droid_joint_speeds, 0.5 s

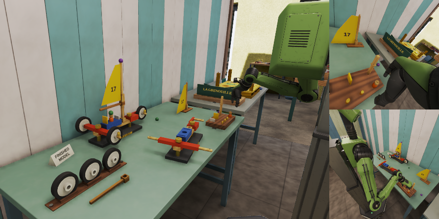R joints -14 34 128 -87 67, 391 -340 135, 9 3 -100, 66 -75 4, 42, tips 15 4 125, 15 78 125, 6 44 75, -10 40 66. Torso joints 741. Base. Camera -93 942 493, 60 -74 -31, -77 -64 3

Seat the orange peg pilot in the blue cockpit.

[0.21, -0.09, -0.33, 0.02, -0.21, 0.70, 0.000, 0.015, 0.000, 0.000, -0.009, 0.000, 0.000, 0.001, -0.003, -0.002, 0.000, 0.000, 0.000, 0.000, 0.000, 0.002]
